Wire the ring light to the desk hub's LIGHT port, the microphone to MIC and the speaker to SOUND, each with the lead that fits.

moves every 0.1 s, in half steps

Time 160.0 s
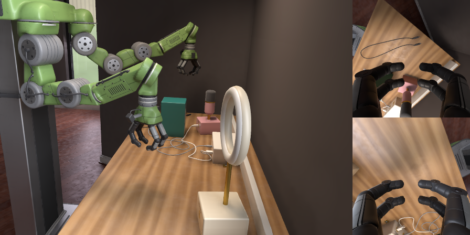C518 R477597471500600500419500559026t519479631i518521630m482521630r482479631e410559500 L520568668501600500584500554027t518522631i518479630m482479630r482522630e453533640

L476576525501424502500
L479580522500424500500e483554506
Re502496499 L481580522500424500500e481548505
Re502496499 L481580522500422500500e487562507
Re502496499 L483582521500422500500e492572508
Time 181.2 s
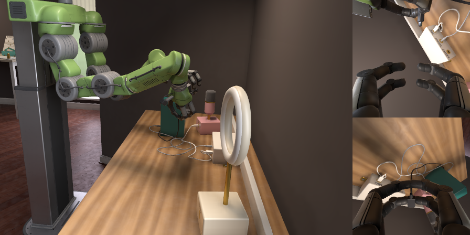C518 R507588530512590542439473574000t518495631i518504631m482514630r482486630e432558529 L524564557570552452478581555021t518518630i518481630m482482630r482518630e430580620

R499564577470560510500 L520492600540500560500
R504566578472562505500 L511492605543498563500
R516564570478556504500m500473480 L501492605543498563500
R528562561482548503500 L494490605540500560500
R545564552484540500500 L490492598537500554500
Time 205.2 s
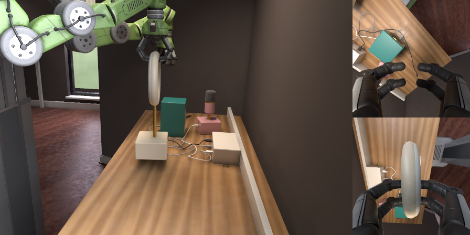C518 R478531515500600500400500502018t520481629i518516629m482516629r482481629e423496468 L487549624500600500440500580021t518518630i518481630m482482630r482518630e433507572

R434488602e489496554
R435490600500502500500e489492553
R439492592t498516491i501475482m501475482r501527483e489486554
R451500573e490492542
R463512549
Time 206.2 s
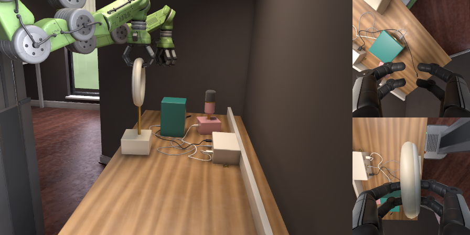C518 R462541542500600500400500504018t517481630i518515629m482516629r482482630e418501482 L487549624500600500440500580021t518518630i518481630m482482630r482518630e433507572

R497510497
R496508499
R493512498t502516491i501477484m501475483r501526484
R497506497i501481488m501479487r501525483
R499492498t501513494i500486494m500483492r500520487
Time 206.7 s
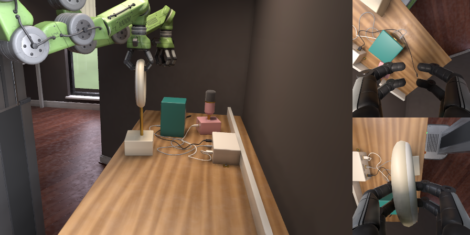C518 R462545542500600500400500504000t518490626i518503622m482504623r482492626e418504482 L487549624500600500440500580021t518518630i518481630m482482630r482518630e433507572

R497490497t500513493i500485493m500482491r500521486
Rt500514492i500483491m500481489r500522486
Rt500516490i500480488m500479485r500523484
Rt500517489i500479486m500478484r500524483
Rt500503502i500505505m500501504r500502503
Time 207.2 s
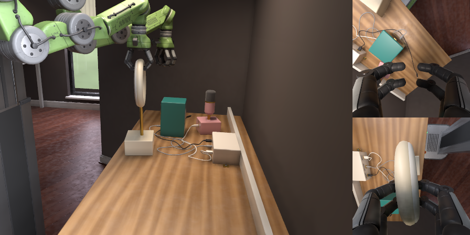C518 R462545542500600500400500504000t519492629i518502628m482504628r482494629e418504482 L487549624500600500440500580021t518518630i518481630m482482630r482518630e433507572

Rt500504502i500505503r500502502
Rt500506497i500492497m500492496r500509495
Rt500515488i500480486m500480485r500522483
Rt500520482i500472477m500472475r500529474
Rm500473477r500528476 L495496497
Rt500519484
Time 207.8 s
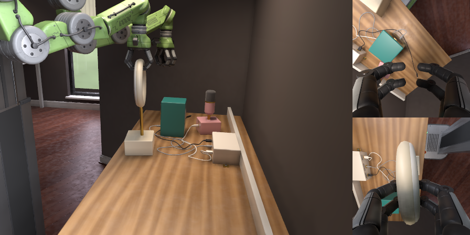C518 R462545543500600500400500504000t519494630i518504630m482504630r482494630e418504482 L487549624500600500440500580021t518518630i518481630m482482630r482518630e433507572

Rt499518485r500527477
R497488497
hold
Ri500474477
hold
R495488497
hold
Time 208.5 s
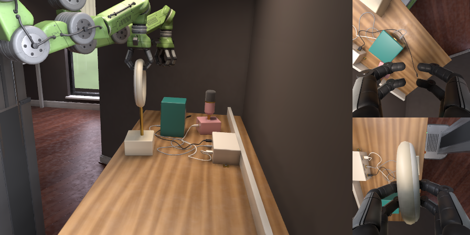C518 R462544542500600500400500504000t518494630i518504630m482504630r482494630e418503482 L487549624500600500440500580021t518518630i518481630m482482630r482518630e433507572

Rt501517485m500474477
Ri500475477m500475477r500526477
R497500497500500500500t501515486i500477478m500476478r500524478 Lt500503500i500497500m500497500r500503500
R497504497t500504495i500490491m500489491r500512490
R495504497t500484504i500517505m500517505r500485505
Rt500471509i500537509m500536509r500466508
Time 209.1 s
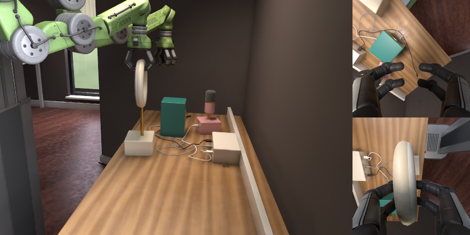C518 R462545542500600500400500504006t519486632i518508631m482508631r482489632e418504482 L487549624500600500440500580026t518521630i518479630m482479630r482521630e433507572

Rt500470508i500539510m500537509r500465508
R495502497t500476504i500526505r500474504
R497502497t500491501m500510501r500490501
Rt500498500i500502500r500498500
Rt500502500r500502500
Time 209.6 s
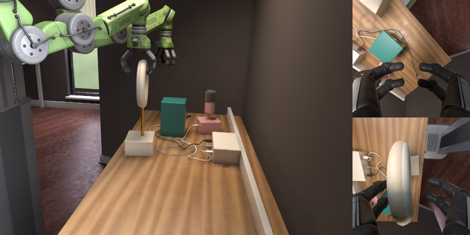C518 R462545542500600500400500504065t519460639i518540639m482540639r482459639e418504482 L487549624500600500440500580027t518521630i518478630m482479630r482521630e433507572

R499498498i500499500m500499500
R499498498
Rt500501500
R499498496i500499500m500499500r500501500
Ri500499500
R499498498t500501500i500498500m500498500r500501500
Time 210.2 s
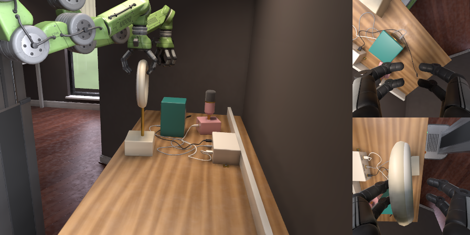C518 R463545542500600500400500504062t519461638i518539639m482539639r482461639e418504482 L487549624500600500440500580027t518521630i518478630m482479630r482521630e433507572

R499498498r500501500
Ri500499500
R499498498
hold
R499496496
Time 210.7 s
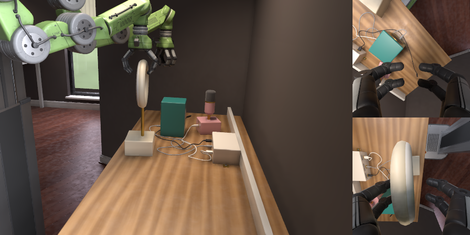C518 R463545542500600500400500504060t519462638i518538639m482538639r482461639e419504483 L487549624500600500440500580027t518521630i518478630m482479630r482521630e433507572

R499498496
R499498498
R499498498
hold
R499498496
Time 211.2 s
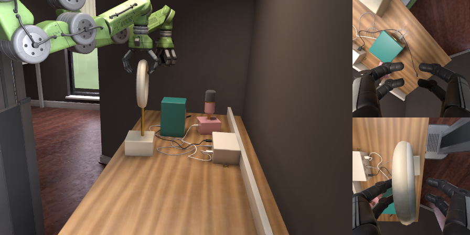C518 R464545542500600500400500504060t519462638i518538639m482538639r482461639e419504483 L487549624500600500440500580027t518521630i518478630m482479630r482521630e433507572

hold
R499496498
R499492498
R499484498
R499466498
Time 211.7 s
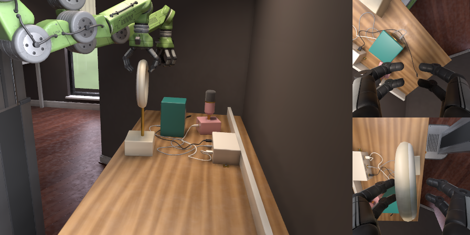C518 R464543542499600500400499504060t519462638i518538639m482538639r482461639e419502483 L487549624500600500440500580027t518521630i518478630m482479630r482521630e433507572

R499450496
R497436497
R499426496
R507432486
R520448472
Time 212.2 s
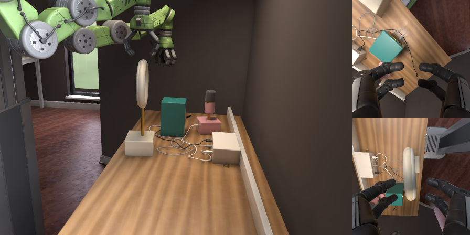C518 R466526541500600500400500504060t519462638i518538639m482538639r482461639e420490483 L487549624500600500440500580027t518521630i518478630m482479630r482521630e433507572

R535472454
R551494435
R564514419e528520466 Le503498503
R570524411
R573528408
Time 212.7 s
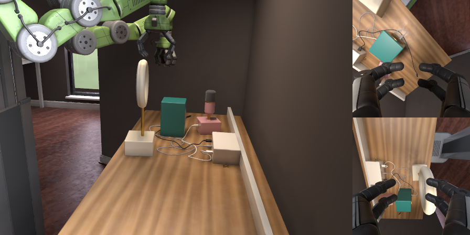C518 R483527521499600501400499504060t519462638i518538639m482538639r482461639e426490474 L487549624500600500440500580027t518521630i518478630m482479630r482521630e433507572

R573526408499500498500
R571528409
R567528408
R555530403
R541530396
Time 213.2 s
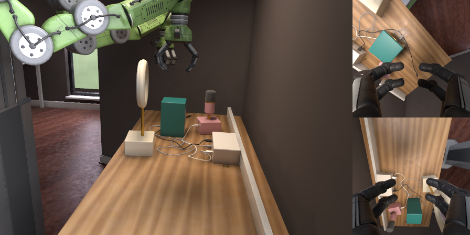C518 R501536496500600501400500504060t519462638i518538639m482538639r482461639e435495463 L487549624500600500440500580027t518521630i518478630m482479630r482521630e433507572

R525532390
R516532386
R507532384
R505532385
R503534385
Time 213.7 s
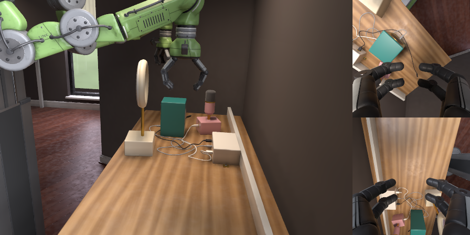C518 R505545465500600501400500504060t519462638i518538639m482538639r482461639e433502449 L487549624500600500440500580027t518521630i518478630m482479630r482521630e433507572

R497534385
R483534389
R470530392
R454530396
R442528397
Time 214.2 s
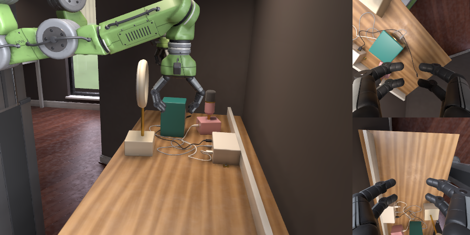C518 R498554435501600501400501504060t519462638i518538639m482538639r482461639e424509437 L487549624500600500440500580027t518521630i518478630m482479630r482521630e433507572

R434528399
R435530401
R437530401
R437530403
R442526414
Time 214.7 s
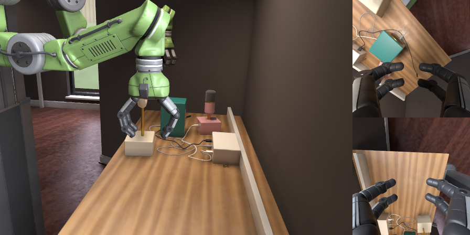C518 R481562409501600501400501504060t519462638i518538639m482538639r482461639e410518430 L487549624500600500440500580027t518521630i518478630m482479630r482521630e433507572

R452522428
R465514447
R479508466
R490504486
hold
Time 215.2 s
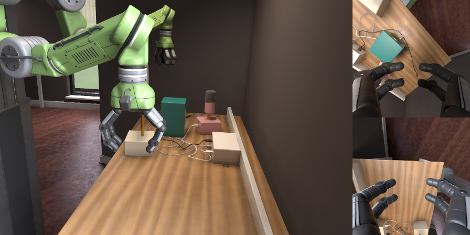C518 R475565399500600500400500504060t519462638i518538639m482538639r482461639e406520428 L487549624500600500440500580027t518521630i518478630m482479630r482521630e433507572

hold
hold
hold
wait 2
R499500496
hold
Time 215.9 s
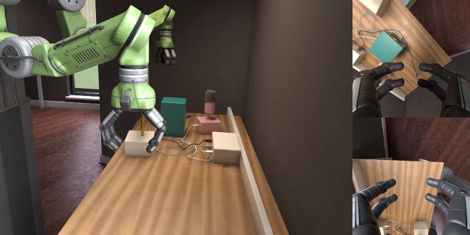C518 R475565399500600500400500504060t519462638i518538639m482538639r482461639e406520428 L487549624500600500440500580027t518521630i518478630m482479630r482521630e433507572

hold
hold
B500502500
B500508500
B500517500
B501525500
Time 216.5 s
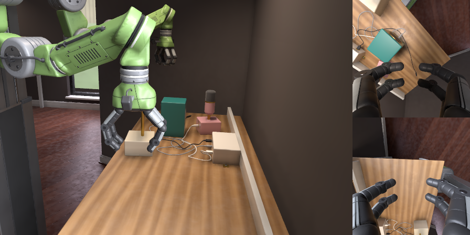C518 R476565402500600501400500504060t519462638i518538639m482538639r482461639e406520431 L487548627500600501440499580027t518521630i518478630m482479630r482521630e433507576

B501533500
B501540501
B500546501
B501550500
B501555500
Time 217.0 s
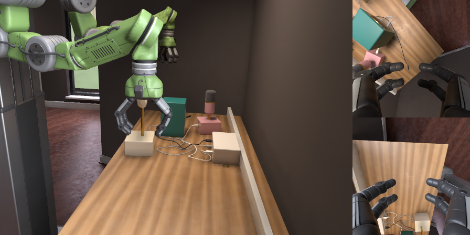C518 R479565428500600500400500504060t519462638i518538639m482538639r482461639e409520454 L490549653500600500440500580027t518521630i518478630m482479630r482521630e436507598

B501557500
B501559501
B501560501
B501559500
B501557500
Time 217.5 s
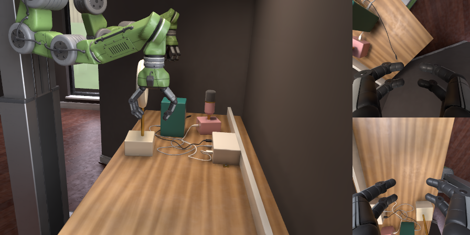C518 R482565457500600500400500504060t519462638i518538639m482538639r482461639e413520486 L493549682500600500440500580027t518521630i518478630m482479630r482521630e439507630

B501554501
B501549501
R497500495 B501544500
B501538500
B500531500
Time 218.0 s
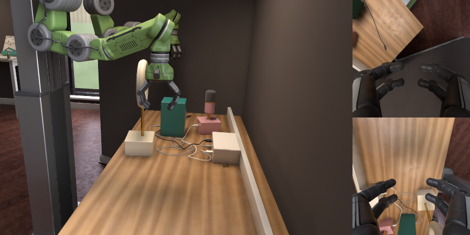C518 R486565485500600500400500504060t519462638i518538639m482538639r482461639e416520511 L496549710500600500440500580027t518521630i518478630m482479630r482521630e442507656

B500523500
B500515500
B500507500
hold
hold
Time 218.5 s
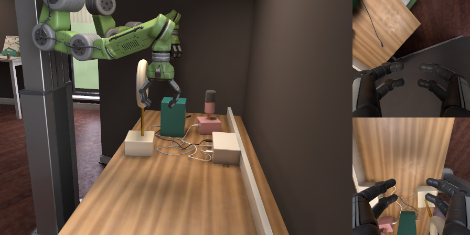C518 R486565490500600500400500504060t519462638i518538639m482538639r482461639e417520519 L496549715500600500440500580027t518521630i518478630m482479630r482521630e443507663

hold
hold
hold
hold
hold
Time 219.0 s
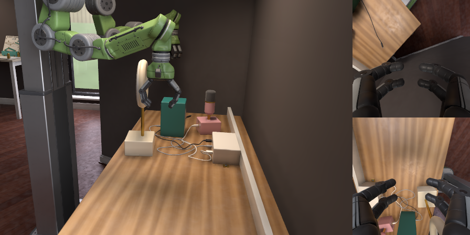C518 R486565490500600500400500504060t519462638i518538639m482538639r482461639e417520519 L497549715500600500440500580027t518521630i518478630m482479630r482521630e443507663

hold
hold
L501508489
L506522482500498500500
L513542470500496500500
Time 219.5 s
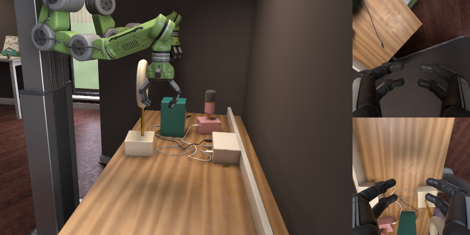C518 R486565490500600500400500504060t519462638i518538639m482538639r482461639e417520519 L498553713500600500439500579027t518521630i518478630m482479630r482521630e443509662

L520562458500496500500
L525580446500494500500
L527588437499494498500
L528594435499494498500
L530594434502494499500
